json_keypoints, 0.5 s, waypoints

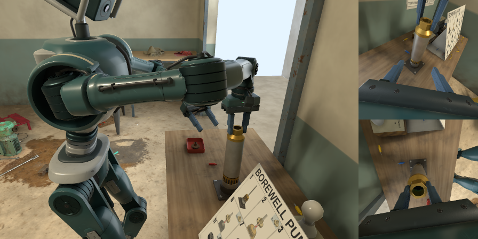R 507 -71 264, 0 0 -100, -99 -17 0, 40. L 429 47 221, 45 -70 -55, -84 -54 0, 72. Base. Camera 268 -746 633, 6 90 -44, 100 -6 1
{"right": {"points": [506.7, -71.0, 384.3, 536.0, -66.4, 264.2, 477.0, -76.6, 264.3]}, "left": {"points": [375.3, 130.7, 287.5, 390.8, 21.6, 221.4, 468.1, 71.5, 221.2]}, "base": [0.0, 0.0, 0.000]}

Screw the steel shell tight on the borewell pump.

{"right": {"points": [508.0, -69.2, 383.1, 523.8, -89.7, 263.3, 492.8, -50.6, 262.9]}, "left": {"points": [375.8, 131.0, 287.3, 391.2, 21.9, 221.2, 468.5, 71.8, 220.9]}, "base": [0.0, 0.1, 0.000]}
